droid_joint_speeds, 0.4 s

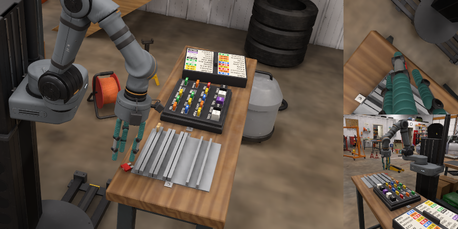R joints 59 -45 7 131 -24 54 83, 355 -223 63, -11 -10 -99, -96 26 8, 45. Torso joints 733. Base. Camera 499 -1274 927, -1 83 -55, 99 8 11

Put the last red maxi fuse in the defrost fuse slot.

[0.24, 0.00, 0.08, 0.18, 0.50, -0.51, -0.33, 0.65, 0.000, 0.000, 0.000, 0.000]
